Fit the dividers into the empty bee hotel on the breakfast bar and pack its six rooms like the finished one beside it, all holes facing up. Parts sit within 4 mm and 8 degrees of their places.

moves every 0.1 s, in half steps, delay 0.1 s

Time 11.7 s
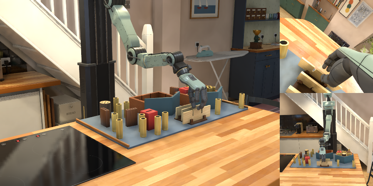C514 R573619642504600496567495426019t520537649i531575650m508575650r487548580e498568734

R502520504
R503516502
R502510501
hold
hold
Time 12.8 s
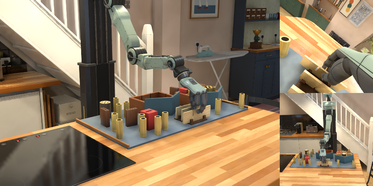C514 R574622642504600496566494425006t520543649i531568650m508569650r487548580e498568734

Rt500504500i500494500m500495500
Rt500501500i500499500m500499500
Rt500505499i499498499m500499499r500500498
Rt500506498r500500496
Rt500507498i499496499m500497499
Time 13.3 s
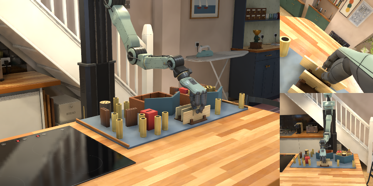C514 R574622642504600496566494425003t520544649i531566650m508566650r487548578e498568734

Rm500496499r500500496
Rr500500497
Rr500500497
hold
R500498500r500501498
R500488500
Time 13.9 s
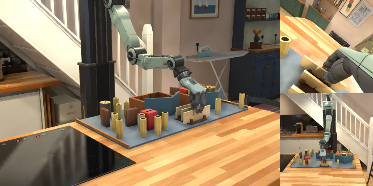C514 R574622642504600496566494425002t520544649i531566651m509565650r487548573e498568734

R500474500
R500450500
R498428503499500502500
R490410513
R478404524
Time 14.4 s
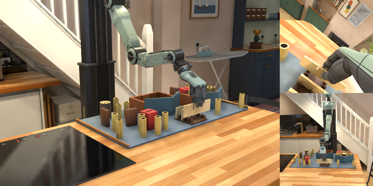C514 R573607644504600495566494425002t520544649i531566651m509565650r487549572e498568735

R460418541
R445436555
R433460567501500503500
R428480575
R425496580501500503500
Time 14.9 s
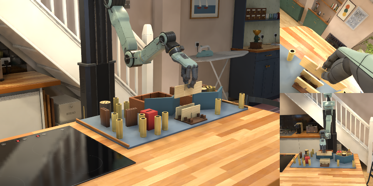C514 R560591657503600494566493425002t520544649i531566651m509565650r487549572e490577745

R423500579
R423502579
R423502579
R426502579501498503500
R427504577
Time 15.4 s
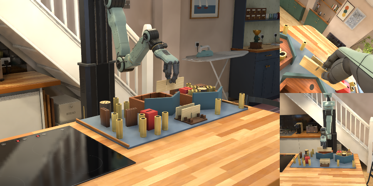C514 R539591679503600493566493425002t520544649i531566651m509565650r487549572e476586764

R433508571
R441516562
R455534547502500504500
R467552534
R482546517
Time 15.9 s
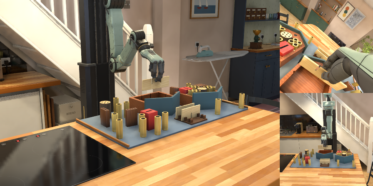C514 R523596695502600493567494426002t520544649i531566651m509565650r487549572e464589783

R494530506t501506498r500501499
R500516500
R500510500
hold
hold
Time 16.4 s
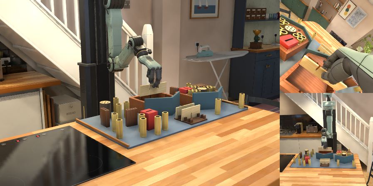C514 R521603697501600494567495426002t520544649i531566651m509565650r487550571e463589786

hold
R500502500497502498500
R499504502495502497500
R499504502495502497500
R499502502495502497500
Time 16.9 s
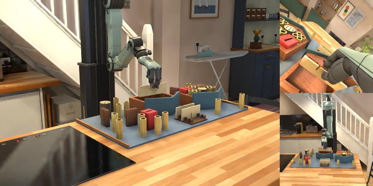C514 R521603697503599490565491425002t520544649i531566651m509565650r487550571e461589789

R499506502
R500508500
R501508498
R500506500
R500508500
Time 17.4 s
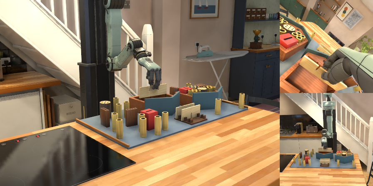C514 R521605697503599490565490425002t520544649i531566651m509565650r487550571e460589791

R500508500
R502506504
R504504505
R503504502
R500504500501500498500
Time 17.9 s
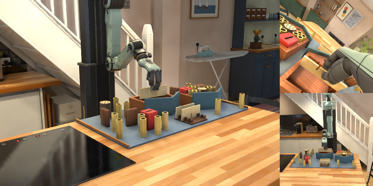C514 R522607697503599490565490425002t520544649i530566651m509565650r487550571e460589792

R498504499
R498506499502500497500
R498506499504500498500
R497504498504502498500
hold
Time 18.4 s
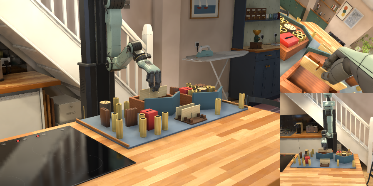C514 R521608697506600492565490424002t520544649i530566651m509565650r487550571e460589792

R498502499
hold
hold
hold
R500504500t502509498i500496498m499496498r500500499
R500508500r500501498
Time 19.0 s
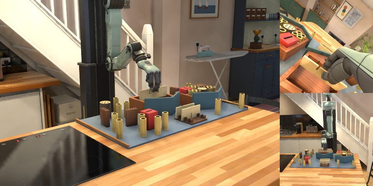C514 R521609697506600492564490424002t520544649i531565650m508565650r487550570e460589792

R500510500r500501498
R501510498r500501498
R501518498
R500528500
R500532500
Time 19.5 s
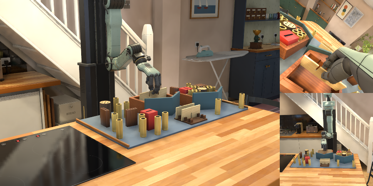C514 R521615697506600492564491424002t520544649i531566650m508565650r487551568e459589793

R500530500
R500526500
R500524500
R500518500
R500512500
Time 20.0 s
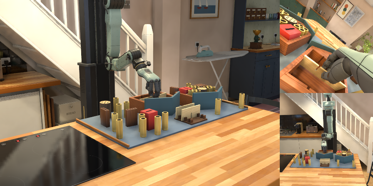C514 R521621697506600492564490424002t520544649i531566650m508565650r487551568e458588795

R500506500
hold
R500502500
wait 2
Rt501504499i499498500m500498499
Rt501500500i500499500m500499500
Rt500499500i500501500m500501500
hold
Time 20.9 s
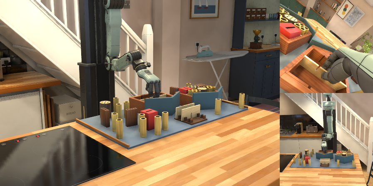C514 R521621697506600492564490424004t520543649i531566650m508566650r487551568e458588796

Rt500499500i500502500m500501500
Rm500502500
Rt500495500i500505500m500505500r500500501
Rt500493500i500508500m500508500r500498505
Rt499495500r500497508
Ri499504500r500498508
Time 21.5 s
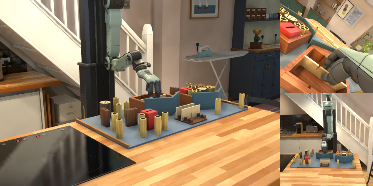C514 R521622697506600492564490424017t520537649i531573650m508573650r487550571e458588796

Rt500500499r500499506
hold
Rr500500502
Rm500500499
R500494500
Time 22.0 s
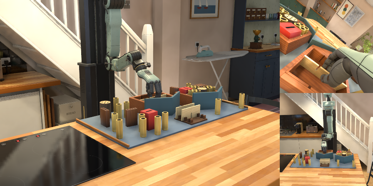C514 R521622697506600492564490424019t520537648i530575650m508575650r487548579e458588796

R500484500
R503466499499500502500
R504446498497500505500
R515438488495500509500
R528444473493500512500
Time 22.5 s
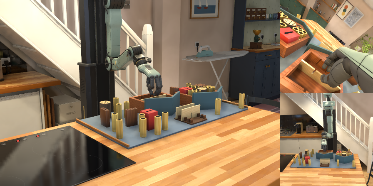C514 R522611695503599490565490424019t520537648i530576650m508575649r487548579e460589791

R542460455492498514500
R553482441491498515500
R562496433488500519500
R568500427485500521500
R572500425482498522500
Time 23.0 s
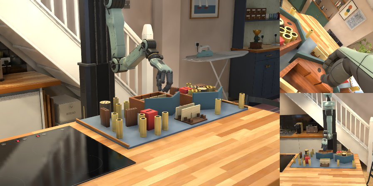C514 R539605676484596478567494426019t520537648i530576650m508575649r487548579e474587771

R572500425485498521500
R568502427486500519500
R560502433485500517500
R550512446487498513500
R539528460491498511500
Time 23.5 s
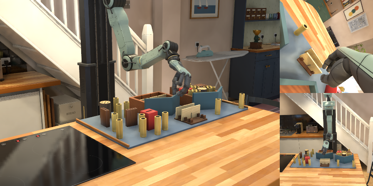C514 R553606659469589468568497426019t520537648i530576650m508575649r487548579e491580756

R523534474493498507500
R510528487494498506500
R502520497496500502500
R500512500
R499508502
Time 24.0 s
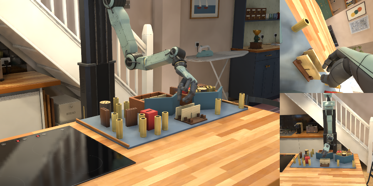C514 R557612656465587464568497427019t520537648i530576650m508575649r487548579e494579755

hold
hold
hold
R497508498
R496518495
R494524494
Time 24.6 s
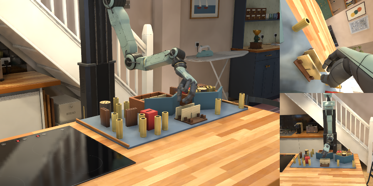C514 R556615655465587464568497427019t520537648i530576650m508575649r487548579e493579755

R494528494
R494530494
R494526494
R496520495
R496516495
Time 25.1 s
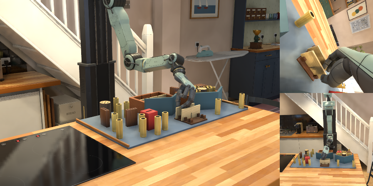C514 R555622653465587464568497427019t520537648i530576650m508575649r487548579e492580755

R498510496
hold
Rm500501501
Rt500501501i500497500m500500501
Rt500504500i500494499m500496500
Rt500505500i500494500m500495500
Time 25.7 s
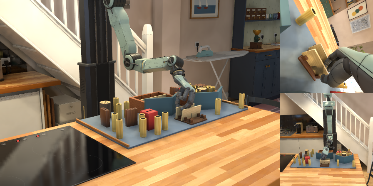C514 R554623653465587464568497427018t520537649i530574650m508574650r487548579e492580755

Rt500506500i500495500m500495500
Ri500495500m500495500
Rt499504500i500494500m500495500
Rt499505500i500494500m500495500
Rt500501500i500499500m500498500
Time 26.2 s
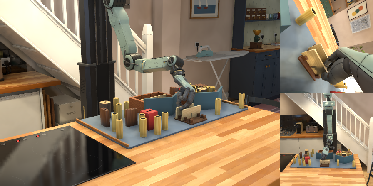C514 R554623653465587464568497427004t520543649i531566651m508566650r487548579e492580755

Rt501505498i499498498m500499499r500500499
Rt501507497i499497498r500500496
Rt500508498i499495499m500497499
Rr500500496
Rr500500497
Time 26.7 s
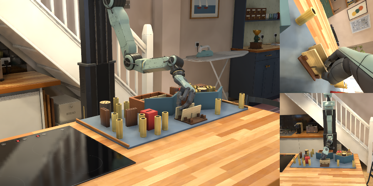C514 R554623653465587464568497427002t520544649i531566651m508566650r487549576e492580755

hold
Rt501507498r500501498
R500498500
R500490500
R500476500500498500500
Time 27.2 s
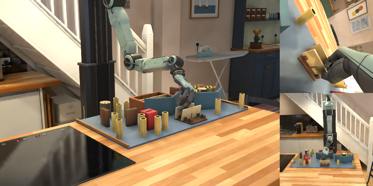C514 R554622653465587464568497427002t520544649i531565651m508565650r487550572e492580755

R499456502500492500500
R498440503500484500500
R496434507500474500500
R493436512500466500500
R488442519499464502500
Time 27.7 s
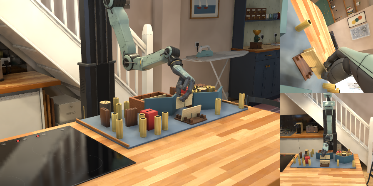C514 R554605655474586456583497444002t520544649i531565651m508565650r487550572e489581755

R485448524500462500500
R482454529500462500500
R479462534500462500500
R478470540502462501500
R476478544502464501500
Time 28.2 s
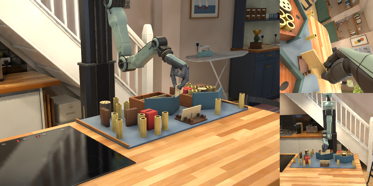C514 R550594663490586450597496474002t520544649i531565651m508565650r487550572e482583758

R474484545502464501500
R474490545502462501500
R473496544500462500500
R472500546500462500500
R472502546502462501500
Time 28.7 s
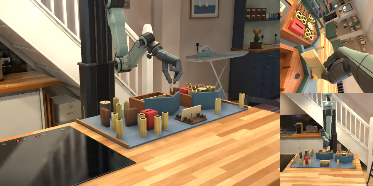C514 R543591675508585448599497510002t520544649i531565651m508565650r487550572e475586763

R473502547502464501500
R473502547502464501500
R474504545502464501500
R475506541502468501500
R477510537503472502500
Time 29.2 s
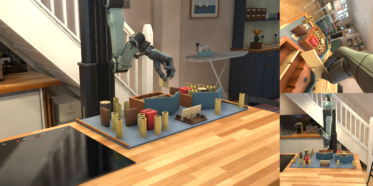C514 R537592688525585453590497543002t520544649i531565651m508565650r487550572e470587766

R481518535503472502500
R482528529502472501500
R486538522502474501500
R491542515502476501500
R493532507502482501500
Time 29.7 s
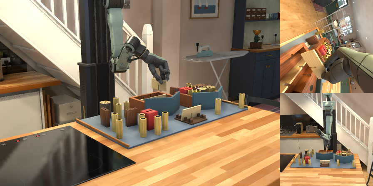C514 R533600696535585461577497564002t520544649i531565651m508565650r487550572e469587768

R497520501502490501500
R500510500
R500506500500498500500
hold
hold
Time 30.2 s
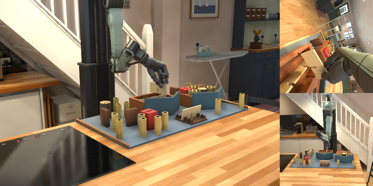C514 R533603696537585464573497568002t520544649i531565651m508565650r487550572e468587767

hold
R499502502
R498504503501500498500
R496504502502502497500
R497504501502502497500
R497504501
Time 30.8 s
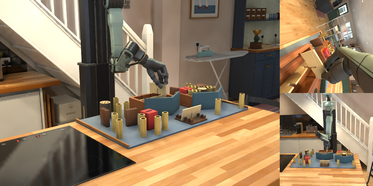C514 R532604696539585464574495567002t520544649i531565651m508565650r487550572e468587769

R498506499
R500508500
R500508500
R500508500
R500508500
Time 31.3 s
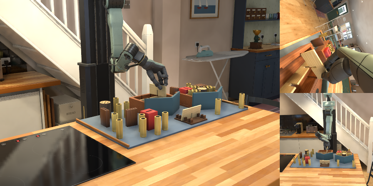C514 R532606696539585464574495567002t520544649i531565651m508565650r487550572e468587769

R498506503
R497504505498500499500
R498502503500500500500
R500504500
R501506498503500502500
